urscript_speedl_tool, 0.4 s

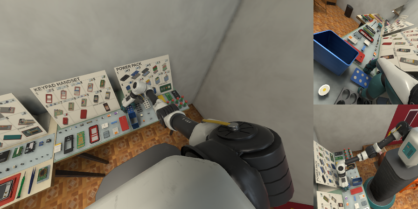R -206 689 433, -1 100 -1, -92 -2 -40, 50, tips 15 14 124, 23 79 125, 6 80 125, -10 40 66, -21 39 60. Base. Head -29 54. Camera 1506, 0 82 57, 100 0 0

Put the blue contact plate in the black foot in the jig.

speedl(in_tool([0.001, 0.000, -0.001, 0.00, 0.00, 0.00]), a=5)
rq_move(151)
set_thumb([0.000, 0.015, 0.000])
set_index([0.000, -0.013, 0.000])
set_middle([0.000, -0.013, 0.000])
set_ring([0.000, 0.000, 0.000])
set_little([0.000, 0.000, 0.000])
set_base([0.000, 0.000, 0.000])
set_head([0.00, 0.00])
